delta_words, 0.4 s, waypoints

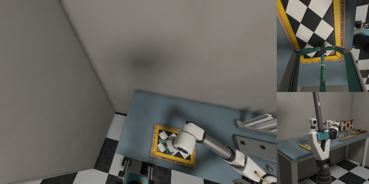R 188 807 84, -8 99 8, -79 -2 -61, 21, tips 0 -16 199, 15 9 199, -15 9 199. Base. Camera 860, 0 83 56, 100 1 0

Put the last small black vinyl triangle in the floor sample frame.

R left 50 down 14 near 29 cw 7 tipleft 2 close 15t500503499i497497499m503497499 B500500500
